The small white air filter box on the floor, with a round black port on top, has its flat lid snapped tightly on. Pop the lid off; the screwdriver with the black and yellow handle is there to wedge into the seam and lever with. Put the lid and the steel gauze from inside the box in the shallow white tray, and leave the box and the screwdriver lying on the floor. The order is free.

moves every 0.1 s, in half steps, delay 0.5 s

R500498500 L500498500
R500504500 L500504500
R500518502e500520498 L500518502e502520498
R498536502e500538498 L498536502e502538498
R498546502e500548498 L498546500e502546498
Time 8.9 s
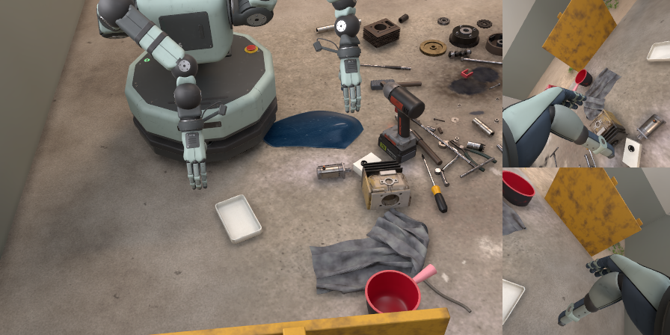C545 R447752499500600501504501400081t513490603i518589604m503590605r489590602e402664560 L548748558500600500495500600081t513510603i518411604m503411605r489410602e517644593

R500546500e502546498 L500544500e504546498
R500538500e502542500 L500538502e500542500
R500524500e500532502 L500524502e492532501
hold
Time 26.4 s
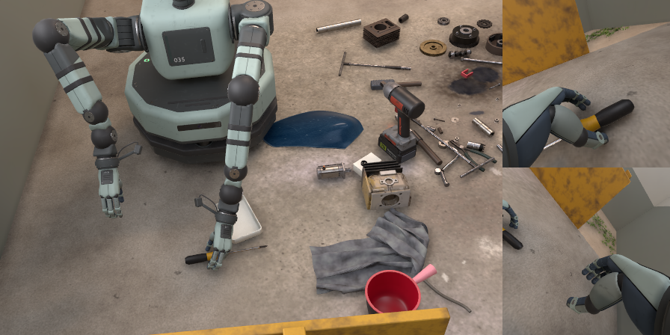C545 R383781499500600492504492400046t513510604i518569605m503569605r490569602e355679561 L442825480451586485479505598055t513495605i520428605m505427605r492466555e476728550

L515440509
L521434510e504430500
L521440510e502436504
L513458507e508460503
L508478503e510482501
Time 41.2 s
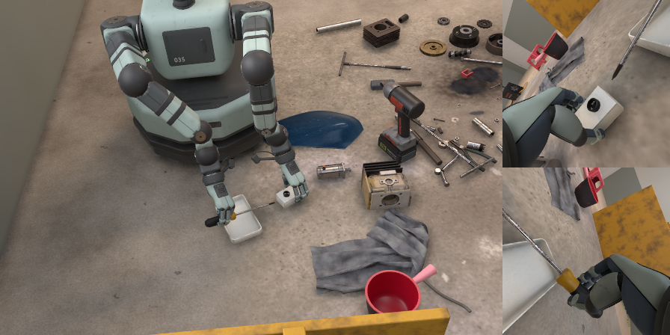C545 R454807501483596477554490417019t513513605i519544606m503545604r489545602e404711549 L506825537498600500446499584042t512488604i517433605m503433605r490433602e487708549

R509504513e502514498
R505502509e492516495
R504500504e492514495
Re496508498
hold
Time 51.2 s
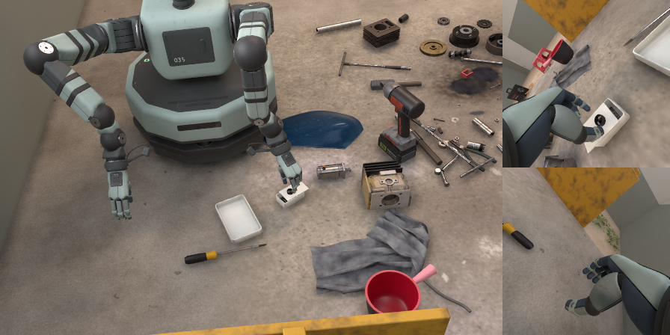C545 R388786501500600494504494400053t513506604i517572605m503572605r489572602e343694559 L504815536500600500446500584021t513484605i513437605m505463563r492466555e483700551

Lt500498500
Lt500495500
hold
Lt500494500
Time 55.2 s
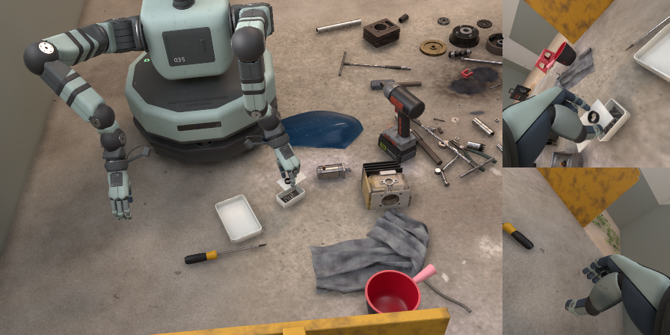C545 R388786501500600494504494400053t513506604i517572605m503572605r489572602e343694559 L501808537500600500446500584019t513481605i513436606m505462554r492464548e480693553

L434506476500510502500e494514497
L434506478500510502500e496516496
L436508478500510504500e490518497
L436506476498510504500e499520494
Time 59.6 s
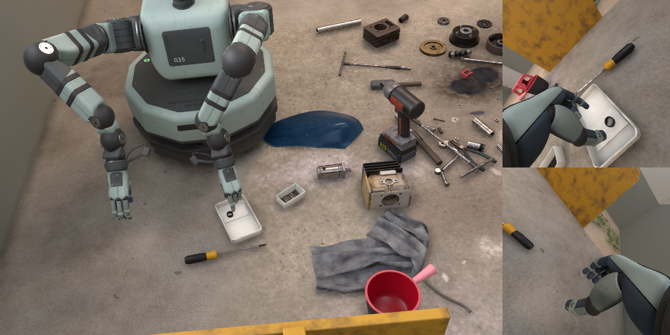C545 R388786501500600494504494400053t513506604i517572605m503572605r489572602e343694559 L459810523497600499461500592031t513491605i513431605m505464563r492466555e476701551

L586496522510490479500
L586496522510490479500
L580498521510490481500e528508497
L575502519510490483500e524512496
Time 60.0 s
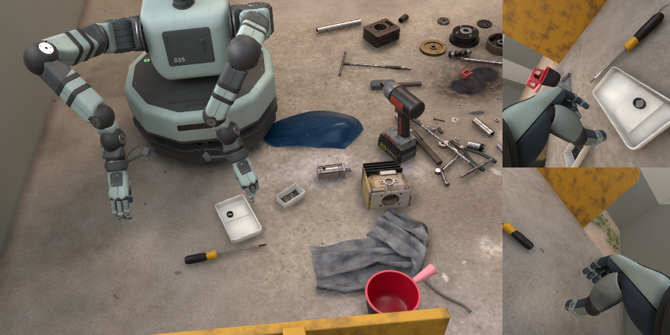C545 R388786501500600494504494400053t513506604i517572605m503572605r489572602e343694559 L476808527510599506454499589031t513491605i513431605m505464563r492466555e480698552

L551516515507492489500e509520495
L524526506503496494500e503532492
L508522503e499526494
L502512500e496512498
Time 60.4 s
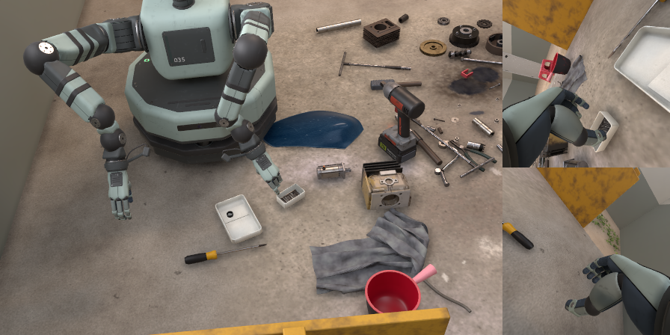C545 R388786501500600494504494400053t513506604i517572605m503572605r489572602e343694559 L495807532524596515448500585031t513491605i513431605m505464563r492466555e485698551

Le496504500
hold
hold
Li500499500
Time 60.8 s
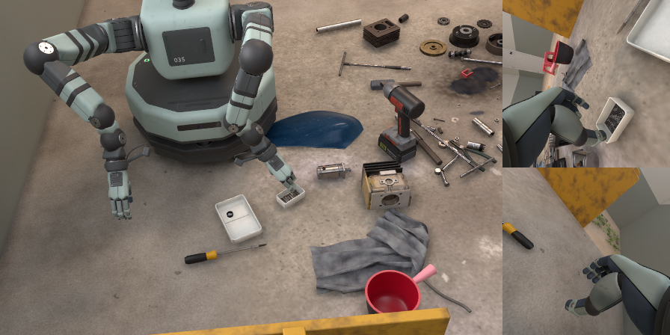C545 R388786501500600494504494400053t513506604i517572605m503572605r489572602e343694559 L502811535528594519445500583031t513491605i513431605m505464563r492466555e486702550

Lt500505500i501494500m500499509r500501504
Lt500512500i502487500m499491526r499499521
Lt500517499i504485500m498467539r498477542
Lt500516499i504486499m498450533r498454543
Lm499461517r499446526
Lm500476503r500465507
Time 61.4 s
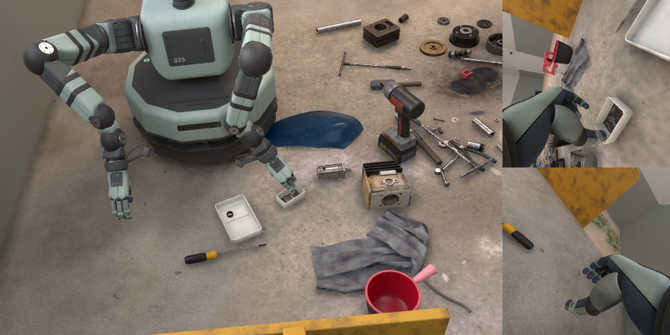C545 R388786501500600494504494400053t513506604i517572605m503572605r489572602e343694559 L502812534528594519445500583031t513491605i513430605m505464563r492466555e486702550

Lm500489500r500482498
Lr500493498
Lm500496500
Lr500498500
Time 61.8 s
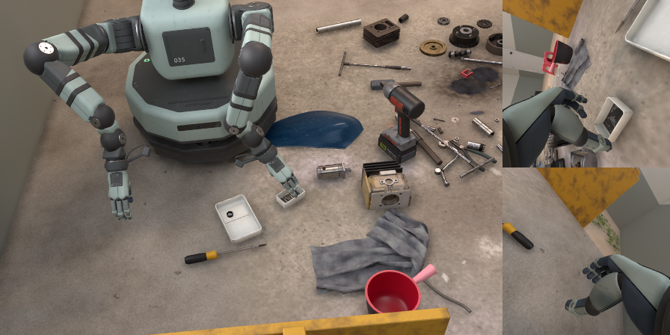C545 R388786501500600494504494400053t513506604i517572605m503572605r489572602e343694559 L502812534528594519445500583075t513508604i517413605m503428605r490439602e486702550

hold
hold
hold
hold
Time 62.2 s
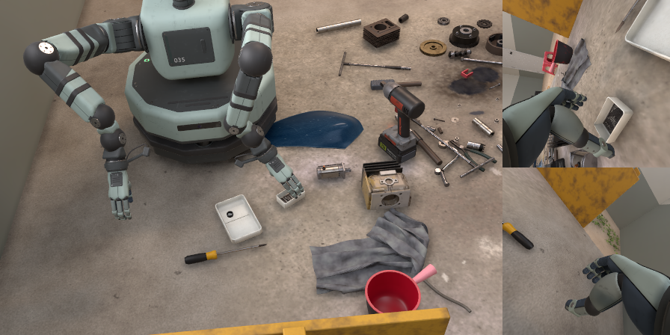C545 R388786501500600494504494400053t513506604i517572605m503572605r489572602e343694559 L502812534528594519445500583081t513511603i518412605m503411606r490411602e486702550

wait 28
L502504500500498500500t500493502i500502501m500502500r500502500
L502508500t500489502i500505501m500505500r500505500
L500510500500496500500m500508500r500508500
L500512500500496500500t500494500i500504500m500505500r500504500
L500520500i500503500m500505500r500504500
L500530500500498500500i500503500m500504500r500504500
L498534500t500497500i500501500m500502500
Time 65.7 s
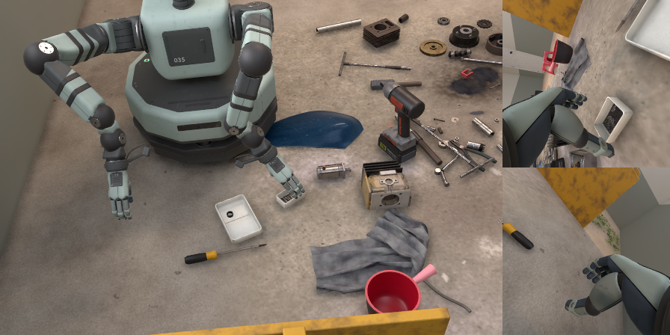C545 R388786501500600494504494400053t513506604i517572605m503572605r489572602e343694559 L502813534528594519444500583080t513506604i518414605m503412605r490412602e486703550

L498534500t500501500i500502500m500502500
L500530500t500501500
L500526500
L500514500
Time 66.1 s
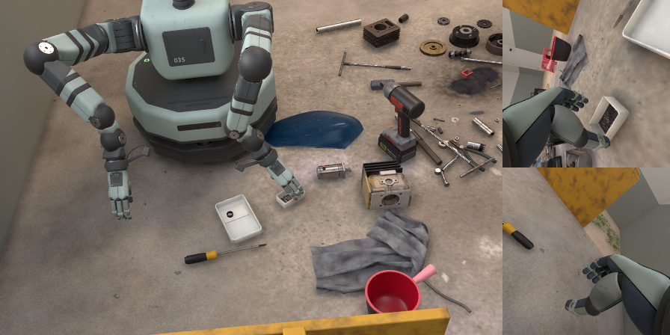C545 R388786501500600494504494400053t513506604i517572605m503572605r489572602e343694559 L502817534528594520442500581068t513500604i518420606m503419605r490418602e485708549

hold
hold
Lt500496500i500502500m500503500r500503500
Lt500494500i500503500m500505500r500505500
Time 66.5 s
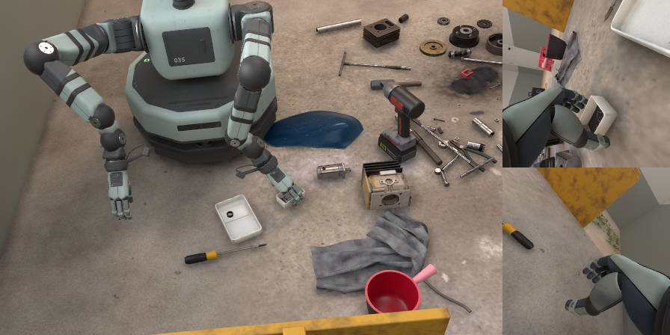C545 R388786501500600494504494400053t513506604i517572605m503572605r489572602e343694559 L502824534528594520442500581066t513500604i517421606m503421605r490421602e484714549

Lm500505500
Lt500495500i500503500m500505500r500505500
Lt500495500i500503500m500505500r500505500
Lt500495500i500503500m500505500r500505500
Lt500495500i500503500m500505500r500505500
Lt500495500i500503500m500505500r500505500
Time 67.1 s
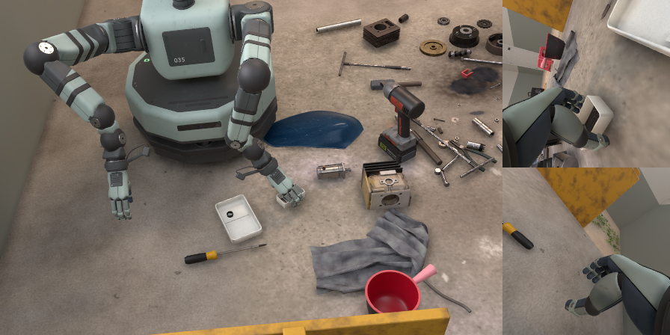C545 R388786501500600494504494400053t513506604i517572605m503572605r489572602e343694559 L502824534528594520442500581060t513496604i517424606m503424605r490424602e484715549

Li500503500m500505500r500505500
Lt500501500i500504500m500499500r499500500
Lm500499500r500499500
Li500504500
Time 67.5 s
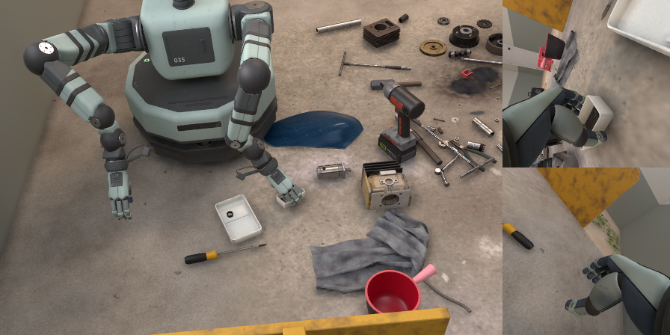C545 R388786501500600494504494400053t513506604i517572605m503572605r489572602e343694559 L502824534528594520442500581050t513491604i517427606m503430605r490430602e484715549

Li500505500
Lt500498500i500500499m500501500
Lt500491499i500503499m500503499r500501500
Lt501484498i500506499m500505499r500502500
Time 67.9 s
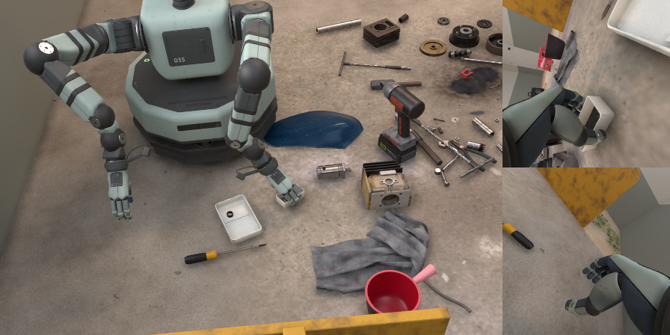C545 R388786501500600494504494400053t513506604i517572605m503572605r489572602e343694559 L502824534528594520442500581047t513491604i517431606m503431606r489432602e484715549

Lt501482497i500509499m500505499
Lt501483498i500510499r500503499
L500494500t500483498i500511499m500507499
L500484500
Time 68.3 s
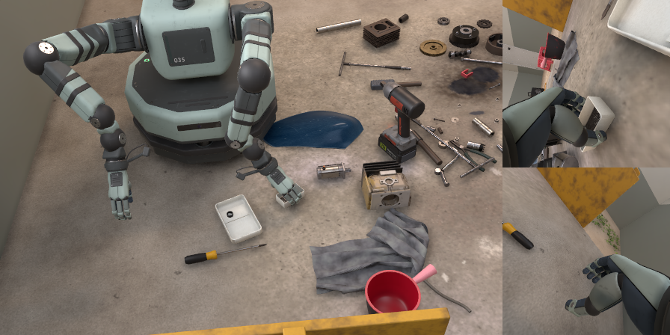C545 R388786501500600494504494400053t513506604i517572605m503572605r489572602e343694559 L502824534528594520442500581046t513490604i517432605m503432605r490432602e484715549

L500470500r500502500
L502462500t500482497
L502458500
L500456500
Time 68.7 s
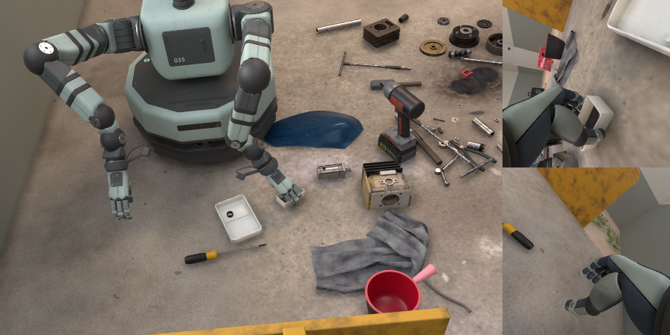C545 R388786501500600494504494400053t513506604i517572605m503572605r489572602e343694559 L502824534528594520442500581043t513488604i518433605m503432605r490433602e484714549

L498464500
L500478500
hold
L500496500
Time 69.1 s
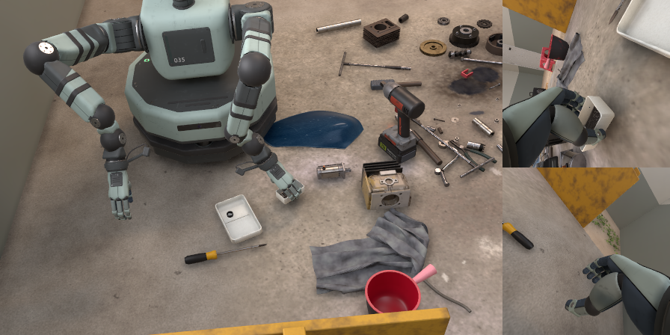C545 R388786501500600494504494400053t513506604i517572605m503572605r489572602e343694559 L502817534528594520442500581043t513489605i518433605m503433605r490433602e485708549

hold
hold
hold
L479494486493504515500
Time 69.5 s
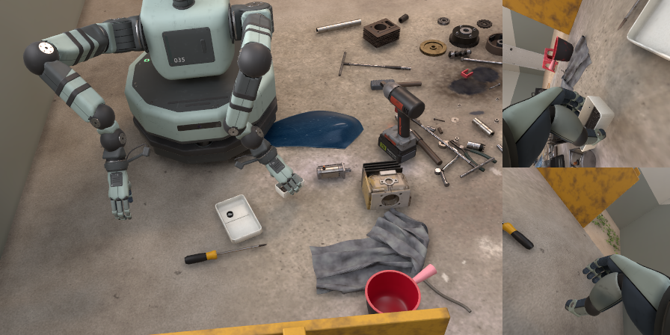C545 R388786501500600494504494400053t513506604i517572605m503572605r489572602e343694559 L502812534528594520442500581043t513489605i518433605m503433605r490433602e486703550

L459490470483508533500
L451486463480510542500
L451486465480510544500e571478512
L449486465480510542500
L449488463478510542500
L449488463478510544500
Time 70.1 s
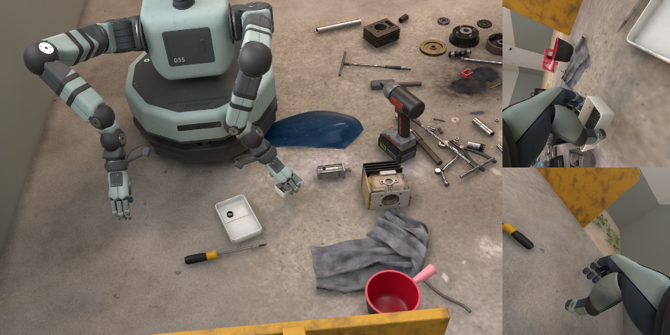C545 R388786501500600494504494400053t513506604i517572605m503572605r489572602e343694559 L499811532521596516444499583043t513489605i518433605m503433605r490433602e489700551

L451488463480510544500
L451488463480512542500
L451490465480512542500
L449490463478510542500
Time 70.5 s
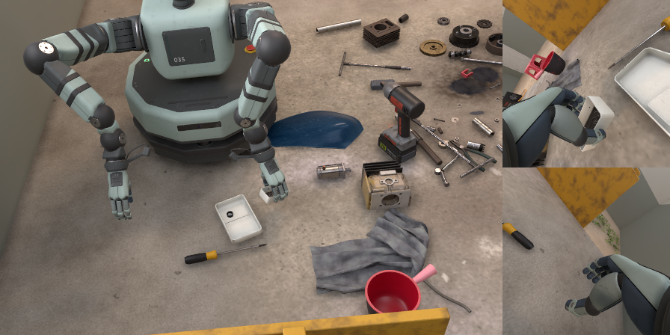C545 R388786501500600494504494400053t513506604i517572605m503572605r489572602e343694559 L487809524491600501451495587043t513489605i518433605m503433605r490433602e503696554

L449490463478510544500
L449490463480510544500
L451492463480510544500
L457498468480510542500
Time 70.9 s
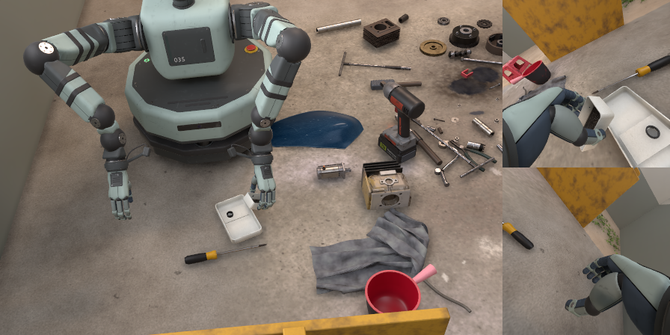C545 R388786501500600494504494400053t513506604i517572605m503572605r489572602e343694559 L476807516461591488460495591043t513489605i518433605m503433605r490433602e515700557

L468506475482508541500
L485518487484504539500
L502528498486502539500
L514534503487500537500
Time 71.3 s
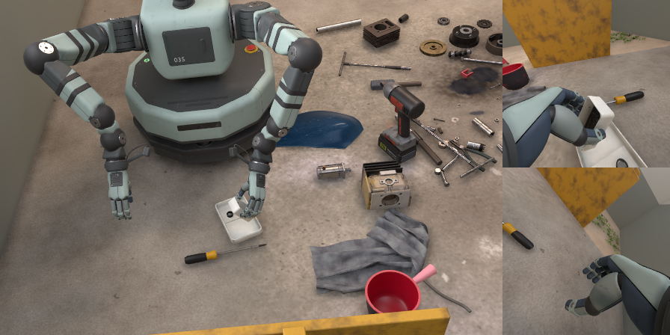C545 R388786501500600494504494400053t513506604i517572605m503572605r489572602e343694559 L464804507434572479467497594043t513489605i518433605m503433605r490433602e520712557

L516534505489500535500
L514524505491500531500
L512512505491500527500
L512508505492498523500
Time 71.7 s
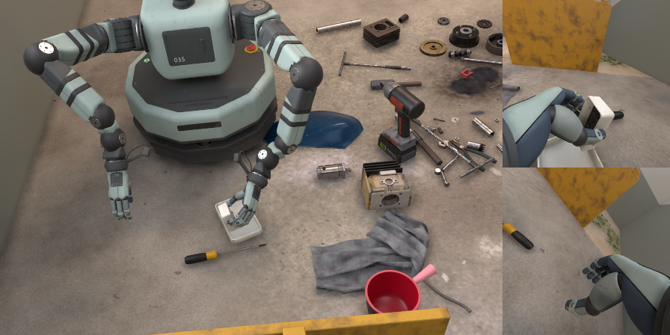C545 R388786501500600494504494400053t513506604i517572605m503572605r489572602e343694559 L459806503416548475472501596043t513489605i518433605m503433605r490433602e520730558

L512506505492498523500
L512506503492500523500
L510504503494500524500
L506502503497500516500
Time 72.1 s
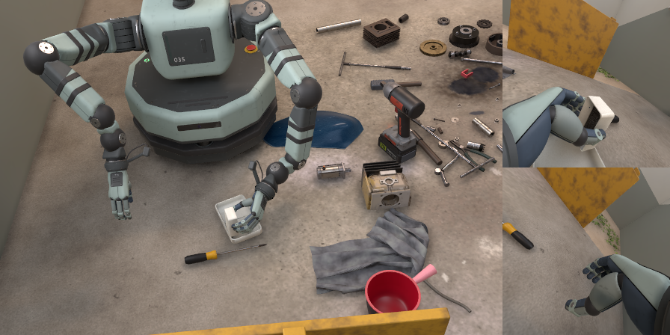C545 R388786501500600494504494400053t513506604i517572605m503572605r489572602e343694559 L462811503407524473472501596043t513489605i518433605m503433605r490433602e519748564

hold
hold
L498496500
L496486500
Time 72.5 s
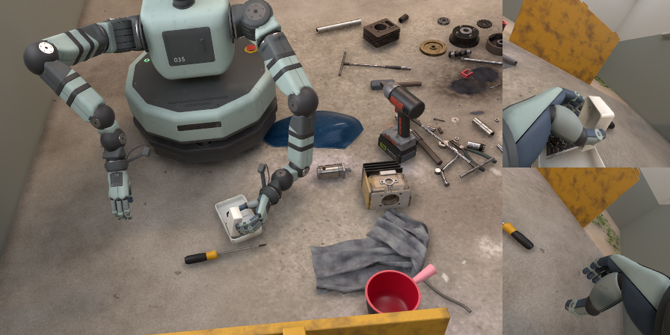C545 R388786501500600494504494400053t513506604i517572605m503572605r489572602e343694559 L464812504404507472472502596043t513489605i518433605m503433605r490433602e516760569

L496476498
L496470498
L494470499
L494472499
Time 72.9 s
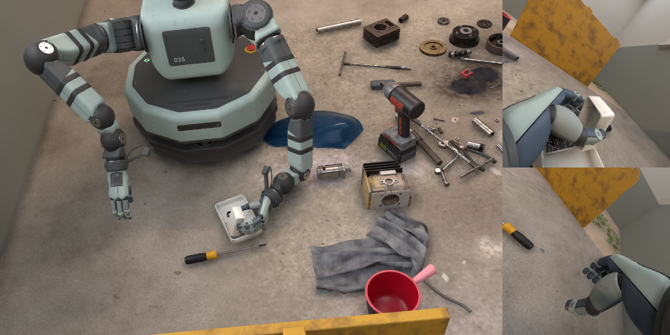C545 R388786501500600494504494400053t513506604i517572605m503572605r489572602e343694559 L464812505404502472472502596043t513489605i518433605m503433605r490433602e515761570

L494476499
L498484500
L500490500
L500496500
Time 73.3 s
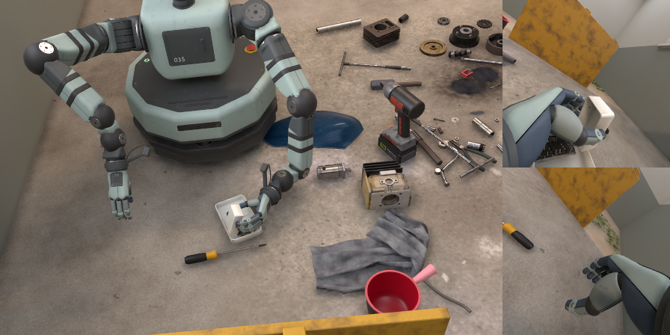C545 R388786501500600494504494400053t513506604i517572605m503572605r489572602e343694559 L464807504404502471471502596043t513489605i518433605m503433605r490433602e518756568

hold
hold
L517490512508498481500
L536484525515496463500
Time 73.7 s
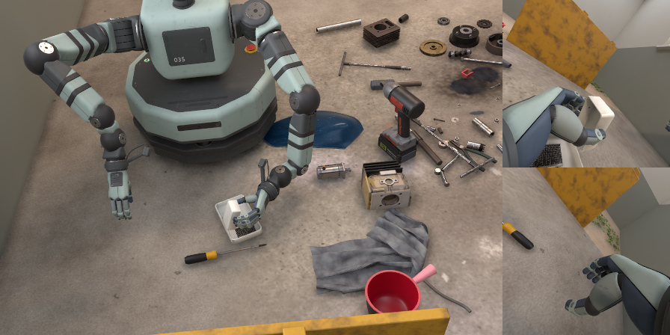C545 R388786501500600494504494400053t513506604i517572605m503572605r489572602e343694559 L463803504404502471471502596043t513489605i518433605m503433605r490433602e519752566

L545476532518496455500
L545480536520496456500
L543480534520496456500
L543482534520498454500
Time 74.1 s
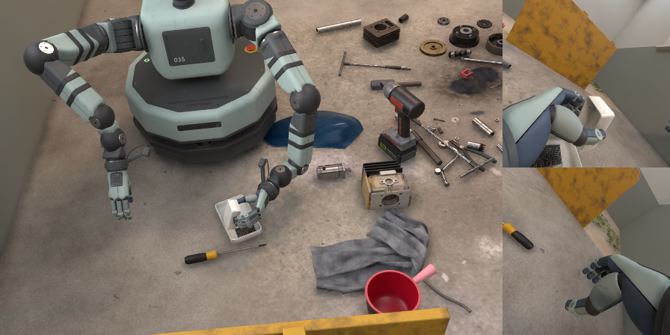C545 R388786501500600494504494400053t513506604i517572605m503572605r489572602e343694559 L464803505405507471471501596043t513489605i518433605m503433605r490433602e521748565

L541480532520498454500
L541480532522496456500
L541482532522496456500
L543484532520496456500t502481497i499510499m501506499
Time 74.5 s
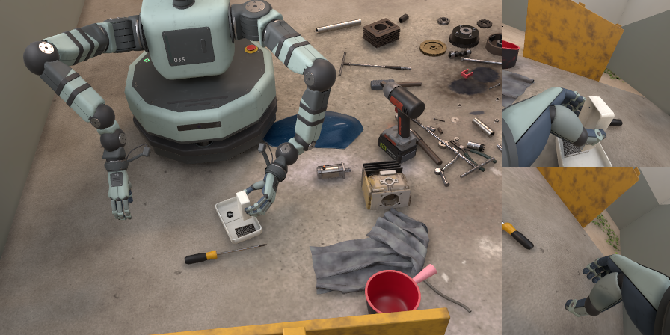C545 R388786501500600494504494400053t513506604i517572605m503572605r489572602e343694559 L473800512414541471467497594043t513489605i518433605m503433605r490433602e531724564

L545486532520496456500
L549488535518496457500
L557490537518496461500
L563494540517496465500
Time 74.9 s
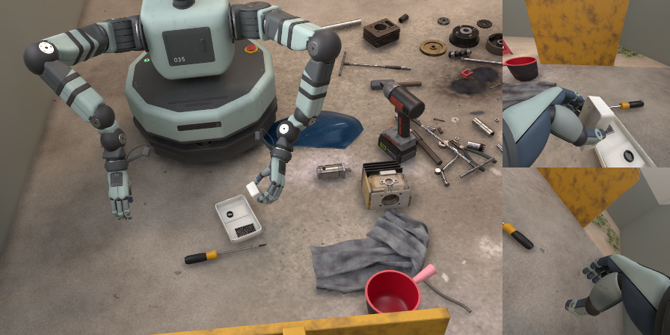C545 R388786501500600494504494400053t513506604i517572605m503572605r489572602e343694559 L483797519433571478463494593043t513489605i518433605m503433605r490433602e532702566

L568498542515496467500
L574502545513498469500
L578504547512498473500
L580504549512498473500t500482497r500502500
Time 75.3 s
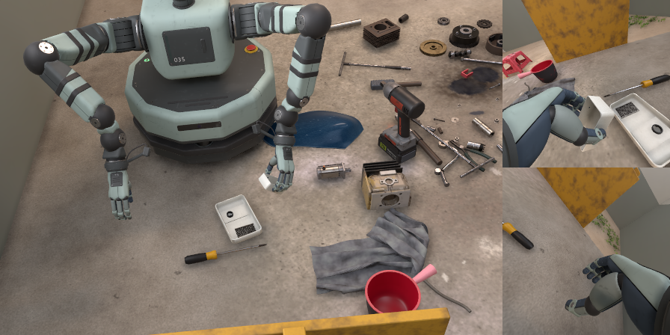C545 R388786501500600494504494400053t513506604i517572605m503572605r489572602e343694559 L494795527458590487458493590043t514489605i517433605m504433605r490433602e524685567

L580504549512496473500
L580506549512498473500
L580506549510498475500
L580504547510498475500
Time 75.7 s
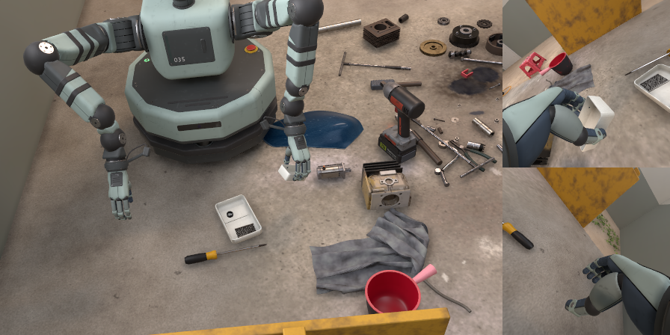C545 R388786501500600494504494400053t513506604i517572605m503572605r489572602e343694559 L510796537479598496455494589043t514489605i517433605m504433605r490433602e521679570

L580504547512496473500
L582506550512496473500e510512499
L580508549512498475500t499482497
L578512547510498477500
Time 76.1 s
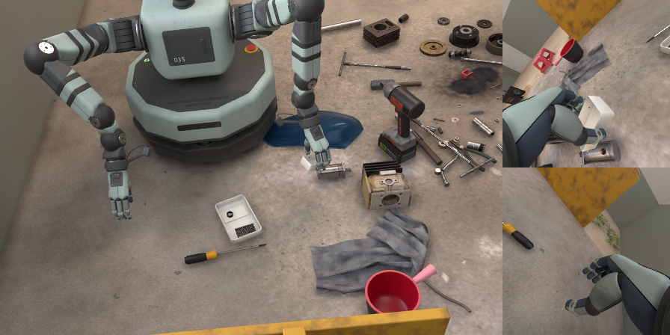C545 R388786501500600494504494400053t513506604i517572605m503572605r489572602e343694559 L528797548498600505452495588043t514489605i517433605m504433605r490433602e523678571

L571520539508498481500
L565532532505498484500
L558544525
L553554519
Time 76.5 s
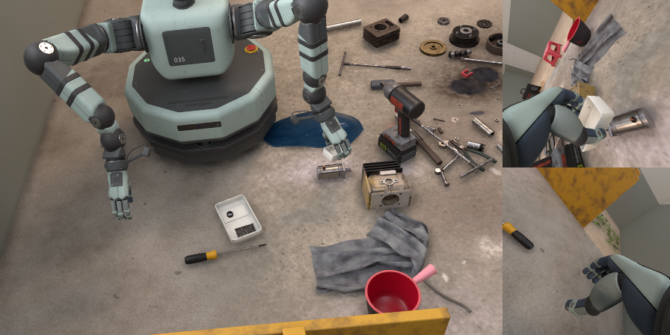C545 R388786501500600494504494400053t513506604i517572605m503572605r489572602e343694559 L546799558516598514449496586043t514489605i517433605m504433605r490433602e525680572

L541558514
L527560509
L514556503
L504550502
